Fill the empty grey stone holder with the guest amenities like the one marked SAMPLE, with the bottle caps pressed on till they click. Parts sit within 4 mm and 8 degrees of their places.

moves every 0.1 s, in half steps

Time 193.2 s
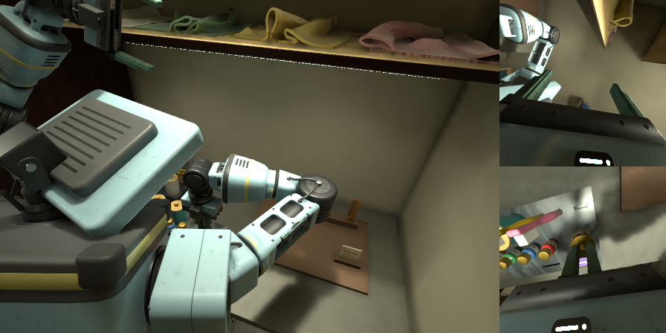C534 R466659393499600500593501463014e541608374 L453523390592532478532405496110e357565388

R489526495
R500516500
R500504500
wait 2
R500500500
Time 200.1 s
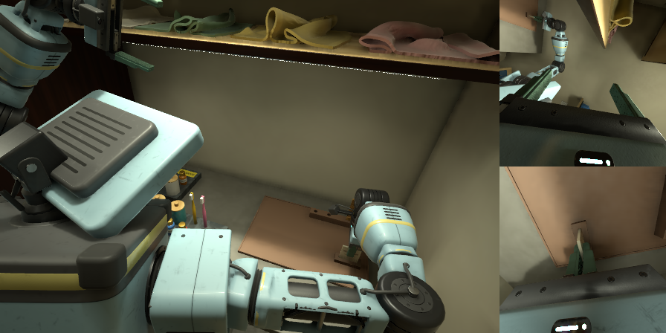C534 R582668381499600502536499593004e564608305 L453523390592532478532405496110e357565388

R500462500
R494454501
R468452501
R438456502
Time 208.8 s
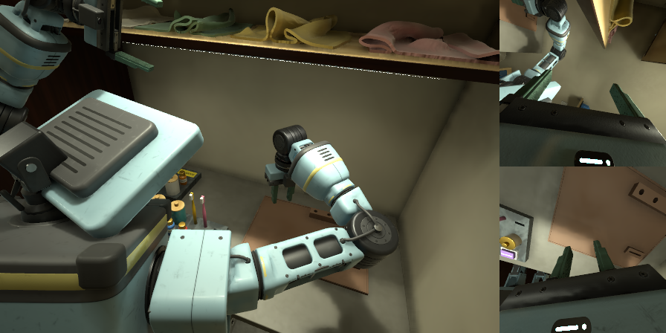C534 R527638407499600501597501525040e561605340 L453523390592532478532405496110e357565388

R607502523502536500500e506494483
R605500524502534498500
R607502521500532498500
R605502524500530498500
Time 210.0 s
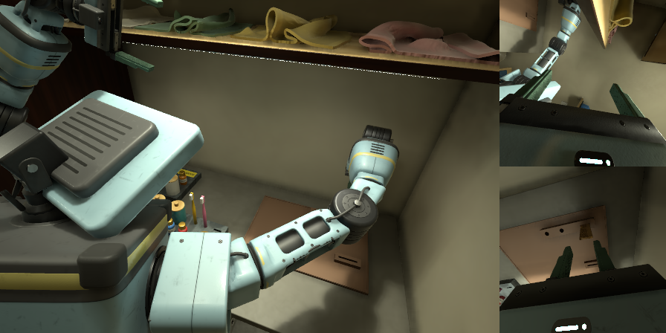C534 R594644420499600501594502465040e555603355 L453523390592532478532405496110e357565388

R515516507
R504504504500500498500
hold
hold
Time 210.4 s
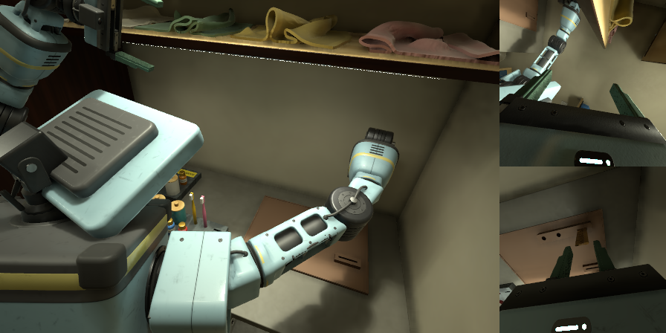C534 R596645421499600501593501464040e554603357 L453523390592532478532405496110e357565388

hold
hold
R498514502
R498530502
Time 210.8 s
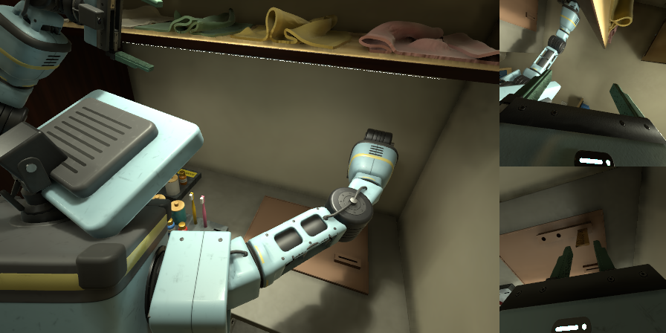C534 R595647421500600501593501464040e554604356 L453523390592532478532405496110e357565388

R498550502
R498560502
R500548500
R500526500
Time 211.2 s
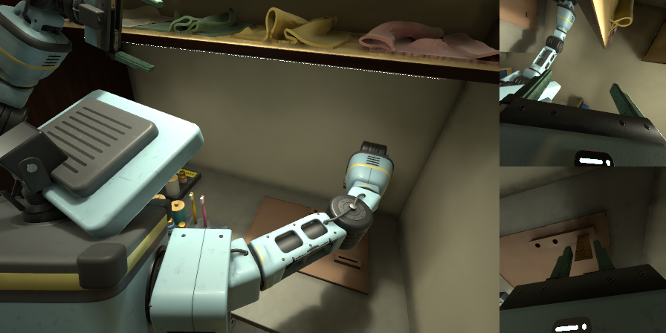C534 R595658421500600501593501464040e555608355 L453523390592532478532405496110e357565388

R500510500
hold
hold
R500500500502500500477
hold
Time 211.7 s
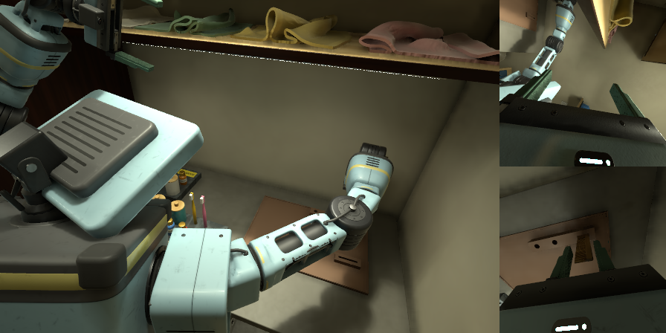C534 R595659421500600501593501464038e555609355 L453523390592532478532405496110e357565388

hold
hold
hold
hold
R500488500
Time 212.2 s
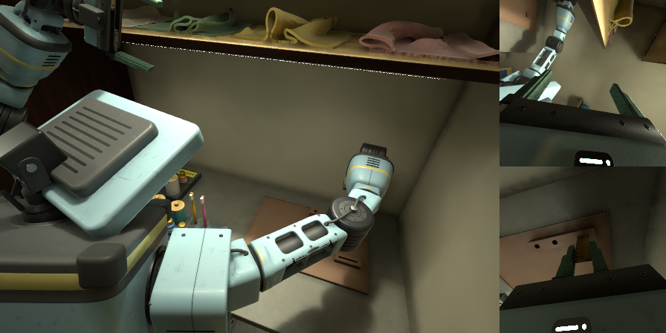C534 R595658421500600502593501464027e555609354 L453523390592532478532405496110e357565388

R500476500
R500462500
R496454498
R472448497
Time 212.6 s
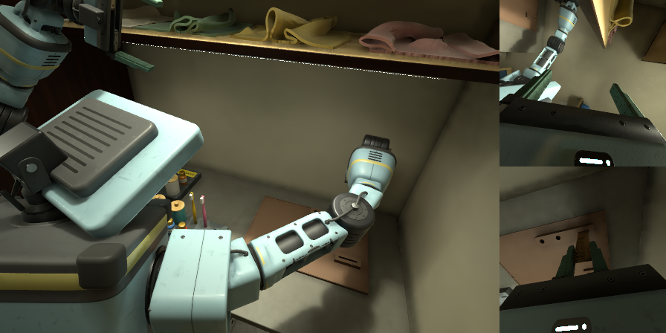C534 R595651421500600502593501464027e555606355 L453523390592532478532405496110e357565388

R443450492
R418462488502500500500e525492445
R402476484504502502500
R394486483
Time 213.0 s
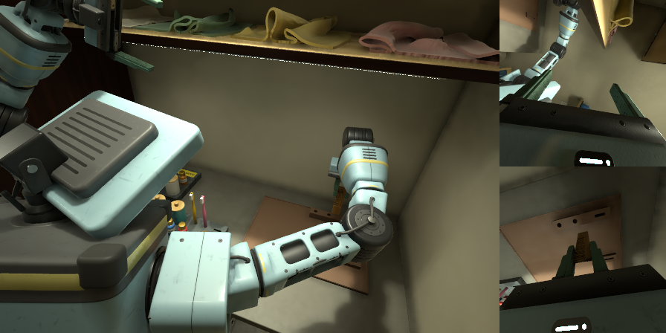C534 R579642419501600504593500464027e560605344 L453523390592532478532405496110e357565388

R392490485504500502500
R392494485504500502500
R392496485504500502500
R392498485504500502500
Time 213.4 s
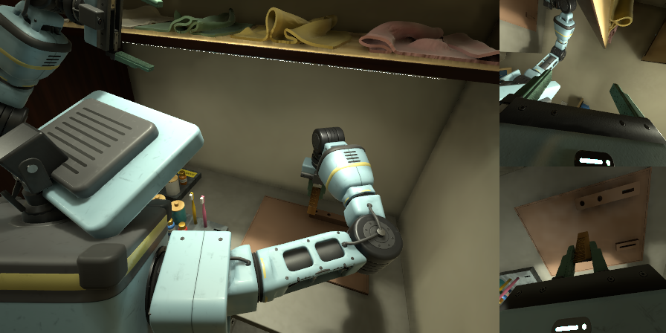C534 R553640415501600507593501464027e562606338 L453523390592532478532405496110e357565388

R392498485506500501500
R392500485506500501500
R390500485506500501500
R390502487504500502500e496492521
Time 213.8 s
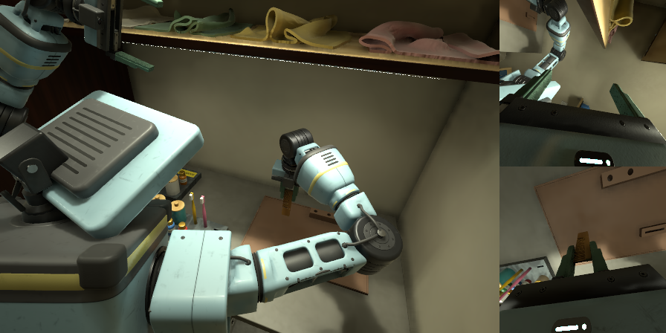C534 R530640411502599512593503464027e562606338 L453523390592532478532405496110e357565388

R392502487504500502500
R394502487506500501500
R394504485506500501500
R394506485506500501500
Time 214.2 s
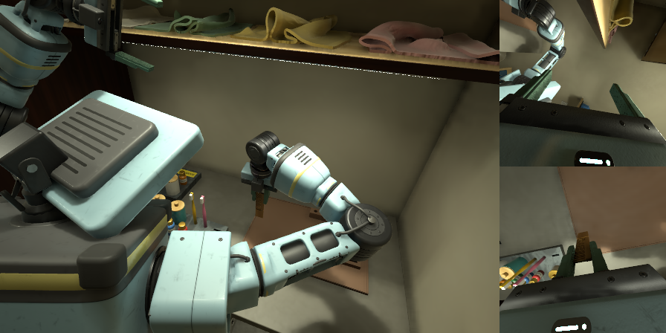C534 R508641408501599516593505464027e560605345 L453523390592532478532405496110e357565388

R394510485504500500500
R394514485504500500500e470494565
R396518486e463492570
R402526486504500502500e459500568
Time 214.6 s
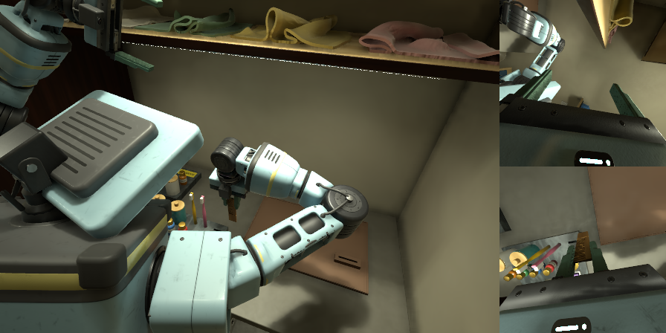C534 R485644405502598519593505464027e553604359 L453523390592532478532405496110e357565388

R412534487e456506565
R441536492
R471532495
R492520497
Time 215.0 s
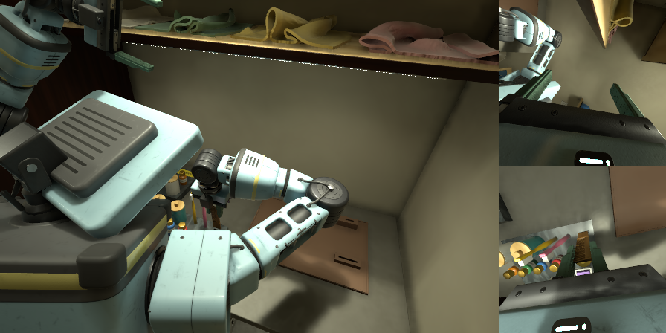C534 R474651404501598520593506463027e546606369 L453523390592532478532405496110e357565388

R498506500502500500500
R500500500
R500500500
hold
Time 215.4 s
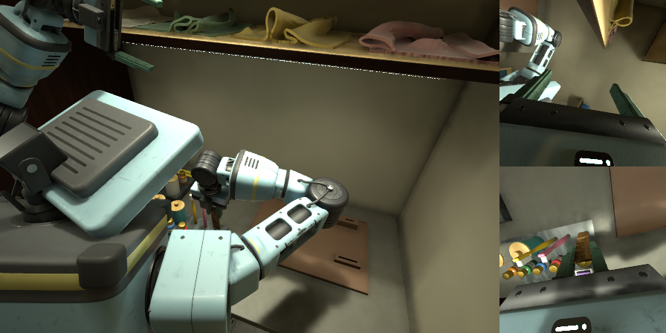C534 R474652403502598520593506464027e546606369 L453523390592532478532405496110e357565388

R500504500
R500506500500502500500
R500508500
R500508498
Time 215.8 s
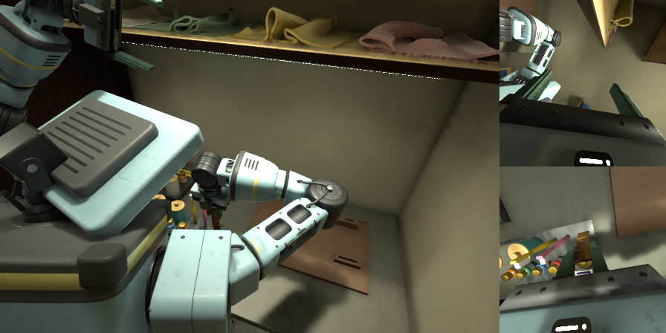C534 R474653403502598520593506463027e546607369 L453523390592532478532405496110e357565388

R502508496
R505506491
R505504493498500500500
R504502500492500501500
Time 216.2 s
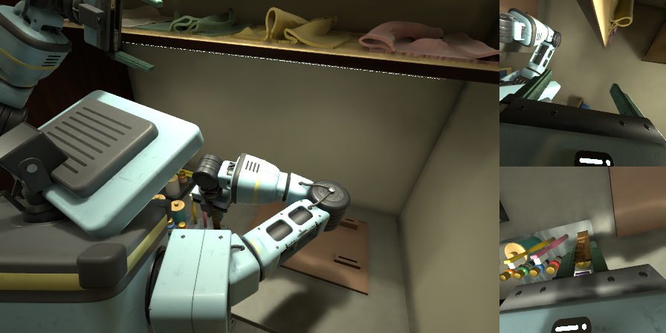C534 R475654403501598521593507463027e547608368 L453523390592532478532405496110e357565388

R502502504488500499500
R501504506486500499500
R501504506486500499500
R503504506488500501500
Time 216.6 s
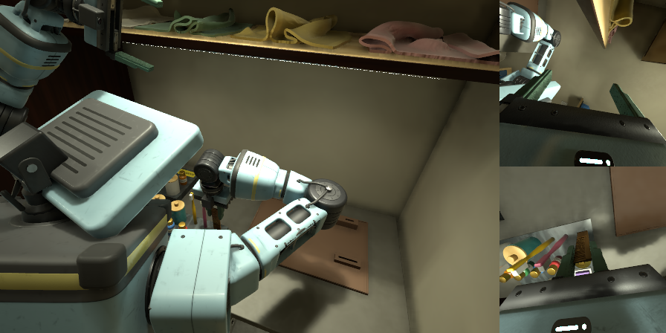C534 R475654404501599512593504463027e546608369 L453523390592532478532405496110e357565388

R503504508488500501500
R501506508488500499500
R501506508490500499500
R501504508490500501500
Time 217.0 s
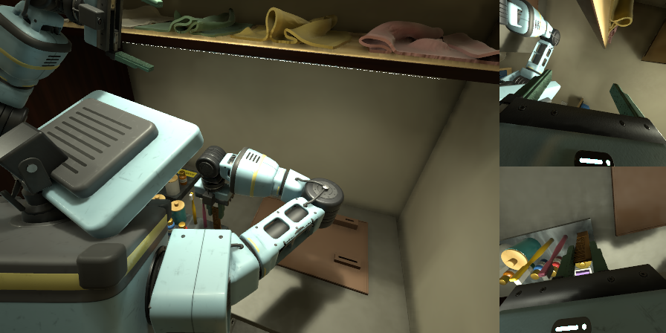C534 R475655406500600504593502462027e544608371 L453523390592532478532405496110e357565388

R501504508492500501500
R501506506
R500510502
R500512502
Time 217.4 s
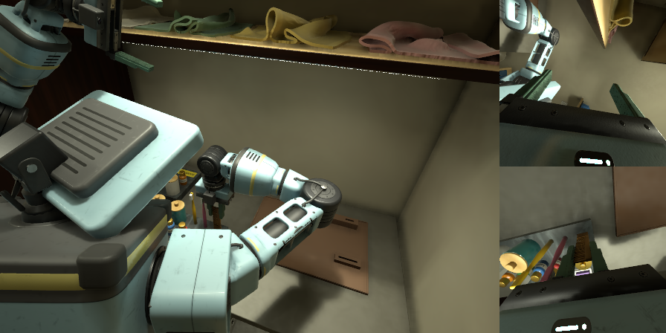C534 R475657407499600501593501463027e544609372 L453523390592532478532405496110e357565388

R500512502
R500510502
hold
hold
R500502500500500500510
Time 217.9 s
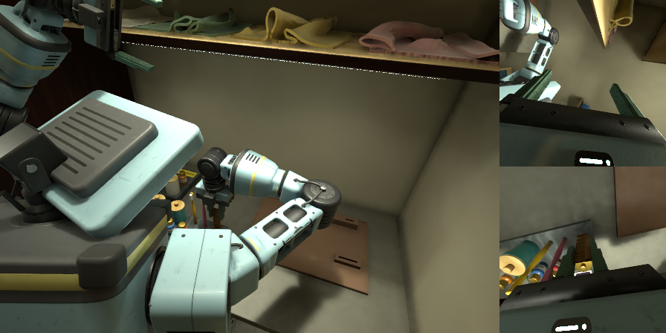C534 R475658407499600501593501463027e544610372 L453523390592532478532405496110e357565388

R500502500500500500507
hold
hold
R500498500
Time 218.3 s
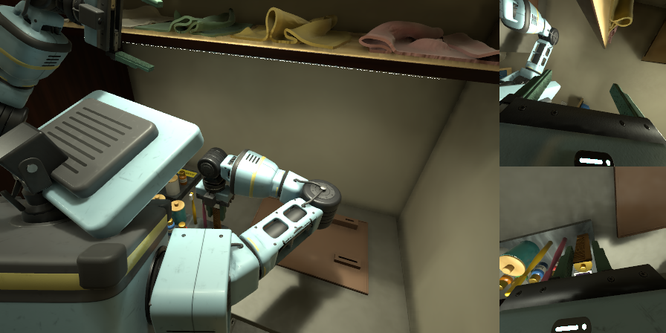C534 R475659407499600501593501463034e544610372 L453523390592532478532405496110e357565388

R500486500
R500470500
R500452500e498474502
R500438500e496464502
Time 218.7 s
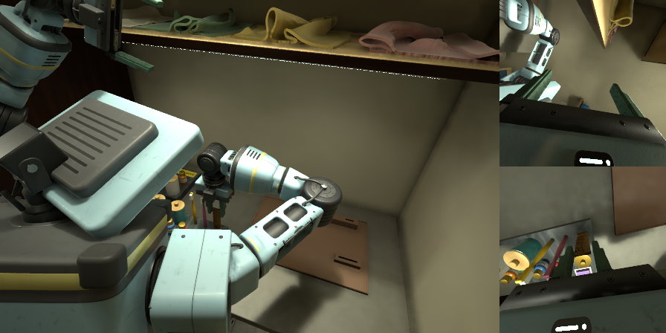C534 R475653407499600501593501463034e543607372 L453523390592532478532405496110e357565388

R500426502
R500418502
R498412498
R491406495500502498540e485450510
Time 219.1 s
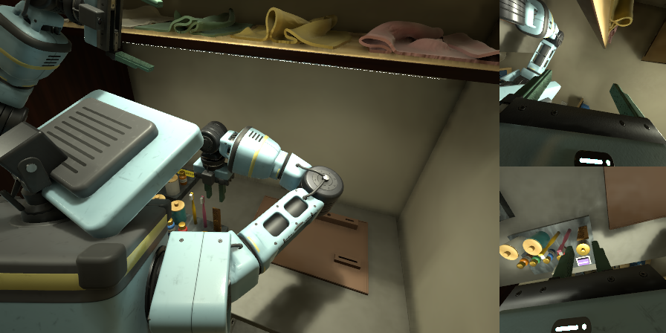C534 R475635407499600501593501463034e542599373 L453523390592532478532405496110e357565388

R475410488500502498540e477432508
R458418480500500500540e469424509
R438442468500500500536
R424474459
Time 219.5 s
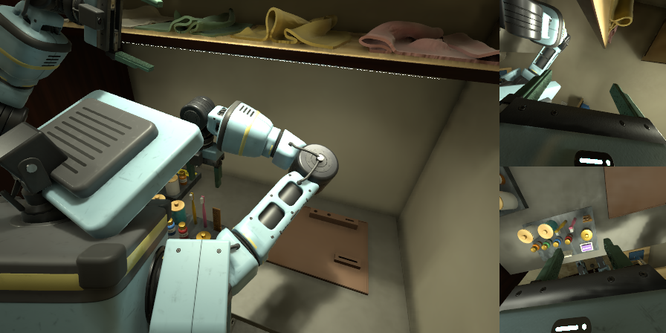C534 R466618402500600501593501462083e535586376 L453523390592532478532405496110e357565388

R419496458498500500500
R424512461
R447522471
R472524485
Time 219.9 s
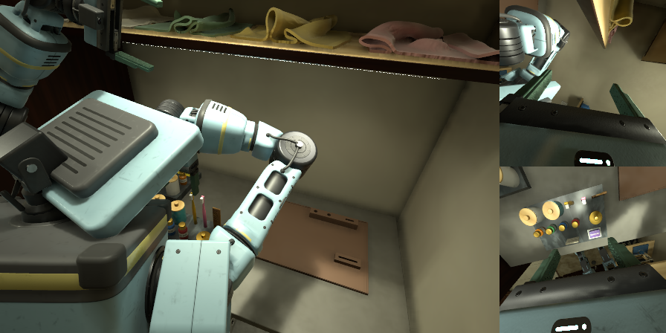C534 R452619395500600500593500462090e525582383 L453523390592532478532405496110e357565388

R491516495
R500506500500500500500
R500502500
hold
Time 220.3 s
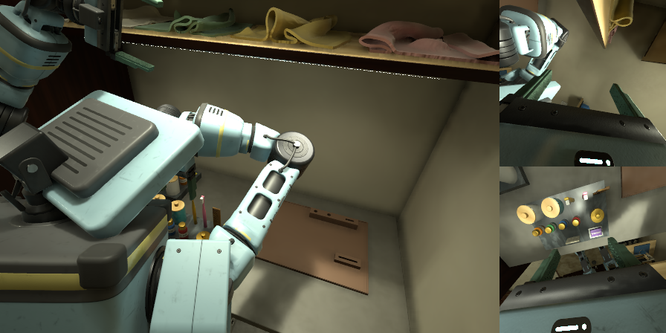C534 R450622394500600500593500462090e524583383 L453523390592532478532405496110e357565388

hold
hold
hold
hold
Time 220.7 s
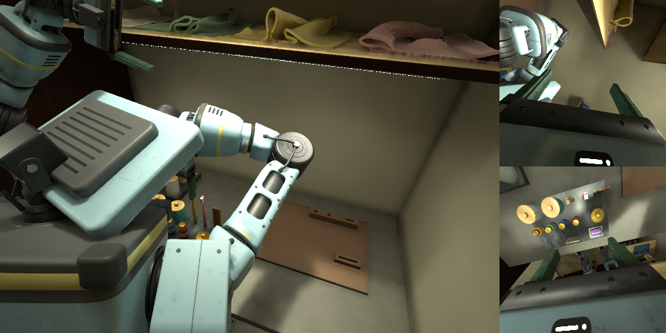C534 R450622394500600500593500462090e524583383 L453523390592532478532405496110e357565388

hold
hold
hold
hold
